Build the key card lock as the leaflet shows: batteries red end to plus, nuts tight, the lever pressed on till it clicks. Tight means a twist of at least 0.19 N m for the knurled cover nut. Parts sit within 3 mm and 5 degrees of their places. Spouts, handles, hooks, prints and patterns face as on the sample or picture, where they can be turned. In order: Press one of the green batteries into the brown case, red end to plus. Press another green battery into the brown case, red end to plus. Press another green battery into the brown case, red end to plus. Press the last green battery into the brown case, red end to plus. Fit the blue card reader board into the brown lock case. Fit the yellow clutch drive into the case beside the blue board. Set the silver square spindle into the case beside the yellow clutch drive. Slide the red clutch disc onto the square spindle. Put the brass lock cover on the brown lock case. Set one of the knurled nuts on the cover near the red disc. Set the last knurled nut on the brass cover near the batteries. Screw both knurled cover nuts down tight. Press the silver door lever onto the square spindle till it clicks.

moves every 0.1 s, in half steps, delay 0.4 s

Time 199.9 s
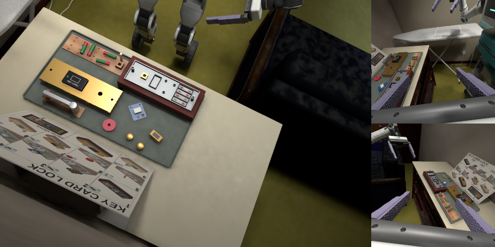C571 R452678469547549427419491442128e404710553 L554700420416550518522502597128e647701463

hold
B504500501
B514500505
B528500509
B541500513
B551501516
B557501518
B559501519
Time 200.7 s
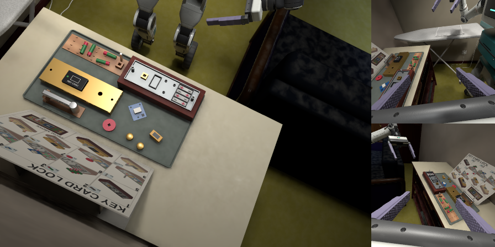C571 R452678465548549427420490441128e403710550 L554700417415550517521502598128e647701462

B558501518
B553501517
B545501515
B535501511
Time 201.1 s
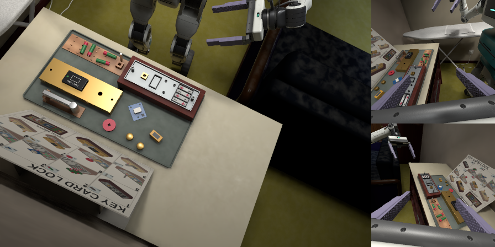C571 R448678438552549430423491437128e396710523 L553700396415550513516502599128e644701447

B522500507
B508500503
hold
hold
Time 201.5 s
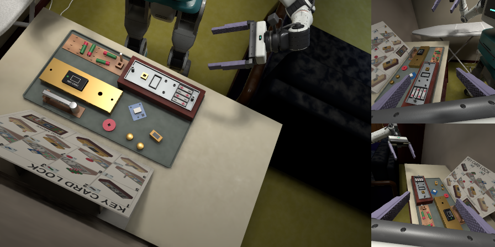C571 R446678412555549433426491433128e389710493 L553700375414550509511502599128e641701430

hold
hold
hold
hold
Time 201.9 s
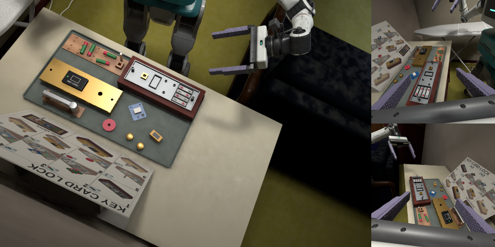C571 R446678408556549433427491432128e388710486 L553700372414550508511502599128e640702426

hold
R496518487502502500460 L503502476500496498460
R493538472504506503460 L506502448499486494460
R486554448509516506460 L510498418501466484460
R479562433516526509500 L513494403503450476460
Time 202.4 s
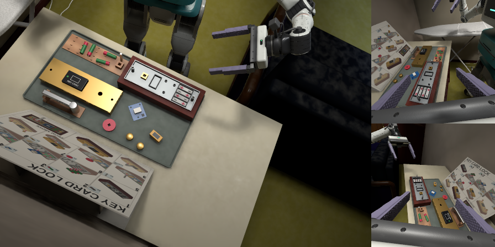C571 R446678408556549433427491432128e388710486 L553700372414550508510502599128e641701426

R479554439516528509500 L514504417502452478460
R483540452513524507460 L514520440503460484461
R486534458513522507460e475420503 L514528452505466487500
R483536460513524507460e480432488 L514532458505466485500
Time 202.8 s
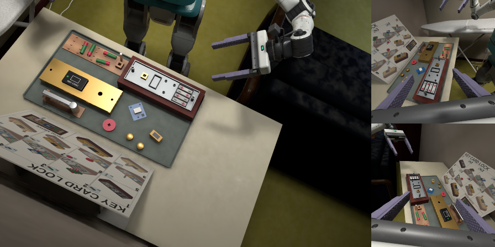C571 R445686401551553432423492436128e389710487 L554700361417556498498501600098e639699422

R482544458515526505472e496490446 L514548468507462483500
R483550454518528503500e510532416 L517564477509458484500
R484556456520530504500 L518572479511456484500
R486574467524534505500e521526423 L522586482516450483500
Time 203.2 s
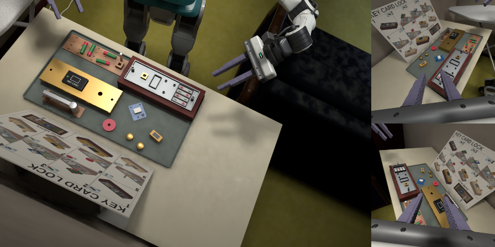C571 R441696390534564431413494451049e383695488 L557703346430567475467500594040e639695419

R487592481528540503500e521524437 L522592484518448483500
R493598513528542501500e521528457 L517574485513464488500
R502594543529542500500 L511548488505482495500
R510588565529542498500 L505524493
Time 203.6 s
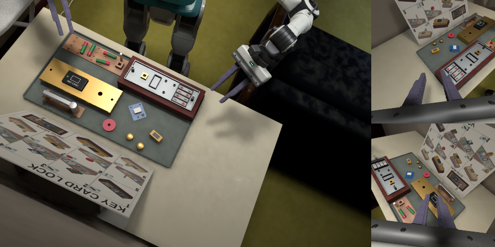C571 R437707380518574435405496469021e384697473 L561717340450577462439500580040e639695419

R512582572527542495500e511522496
R513580570522536494500e506518511 L500500500500500498500
R512576562517526495500
R507562538511514496500
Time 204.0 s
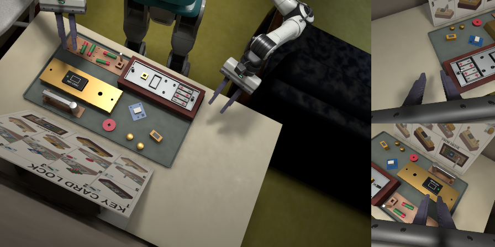C571 R436728382499587450400498499021e389703462 L565733337468585458420500560040e636699417

R503544515
R501522504
R500506500
L500500500
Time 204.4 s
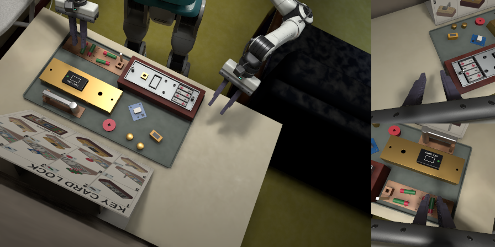C571 R439746397491594467403500526021e390708464 L565734337469585458420500559040e636700416

hold
R500502500
R500512500
R500520500
R500520500498500500500
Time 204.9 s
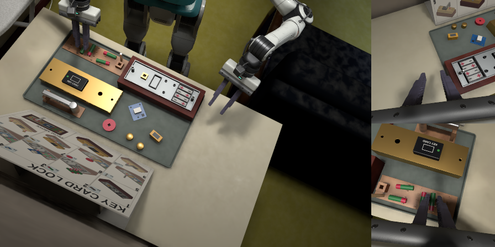C571 R439752399491595469404500528021e390710467 L565734337469585458420500560040e636700416

R502514500
R502508500
R500504500500500500490
R500502500
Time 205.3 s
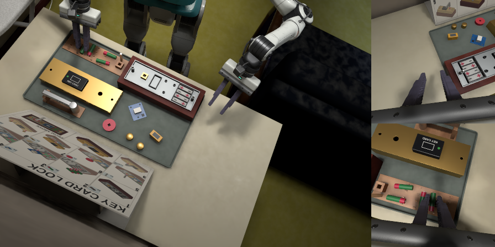C571 R439755399491595469404500528021e391710468 L565734337469585458420500560040e636700416

hold
hold
R500500500500500500495
hold
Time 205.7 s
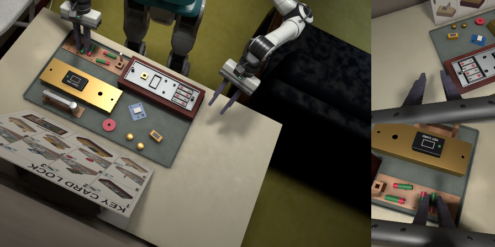C571 R439757399491594468404500528021e391711469 L565734337469585458420500560040e636700416

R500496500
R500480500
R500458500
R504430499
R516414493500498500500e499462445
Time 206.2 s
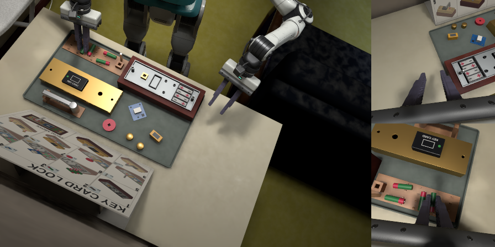C571 R439757399491594468404500528014e391711469 L565734337469585458420500560040e636700416

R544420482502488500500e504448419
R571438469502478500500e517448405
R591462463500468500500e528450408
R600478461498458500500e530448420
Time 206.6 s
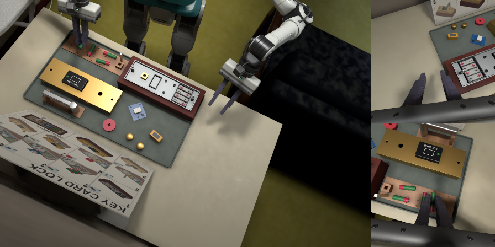C571 R440745399492594468404501527015e390709465 L565734337469585458420500559040e636700416

R602488459498454498500e534452429
R602496457500454498500e546476432
R604500457500454498500
R606500460498454498500
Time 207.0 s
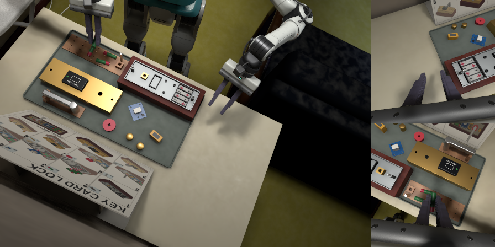C571 R457733392497595468400499508014e394698446 L565734337469585458420500559040e636700416

R604500459498454498500
R604502459498454498500
R604502459498454498500
R604500459498454498500
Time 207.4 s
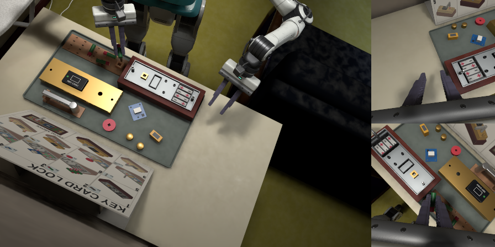C571 R479732383508595469404500473014e405691430 L565734337469585458420500559040e636700416

R603502461498454498500
R601502461496454497500
R601504461498454498500
R601510461498456500500
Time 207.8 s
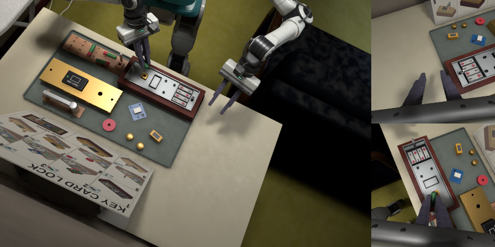C571 R502733374519595474419500441014e420691418 L565734337469585458420500559040e636700416

R600518461498464500500
R589524464498474498500
R558532475
R527534487498496498500
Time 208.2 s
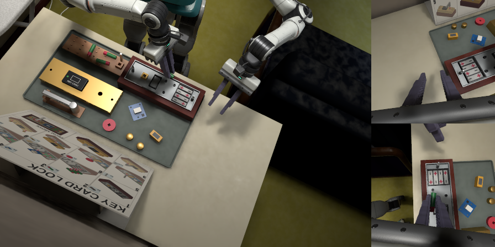C571 R525734366526595483444500417014e439689410 L565734337469585458420500559040e636700416

R509522494
hold
hold
hold
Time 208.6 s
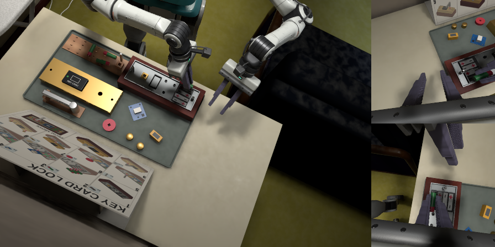C571 R541739360529595487459500409014e458687407 L565734337469585458420500559040e636700416

R496504497500502500500
R497508495
R498512498
R500512500
R500508500
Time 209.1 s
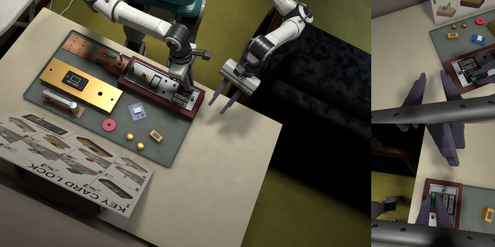C571 R542741360530595487459500409014e459689408 L565734337469585458420500560040e636700416

R500504500498500500510
R500502500498500500506
hold
hold
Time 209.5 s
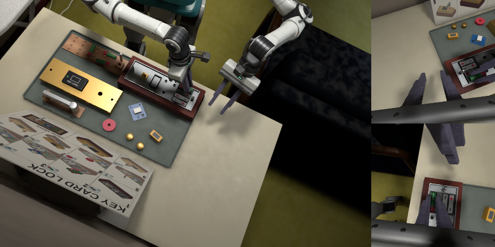C571 R541743359529595486458500409014e459690408 L565734337469585458420500560040e636700416

hold
hold
hold
hold
R500498500
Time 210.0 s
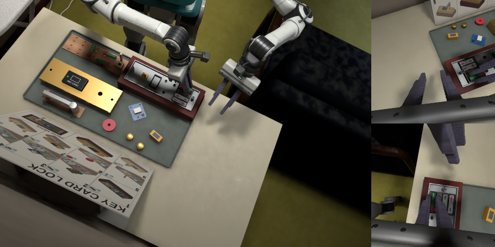C571 R541744359530594485458499409014e458690408 L565734337469585458420500560040e636700416

R501486504
R502478509
R505488515
R506504520
R504518513502500500500
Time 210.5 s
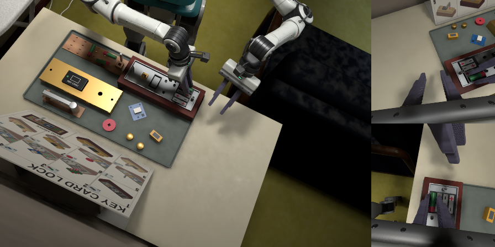C571 R541744359530594486458499409020e458690408 L565734337469585458420500560040e636700416

R501526506
R498530502504502501500
R496532501505502503500
R493542503
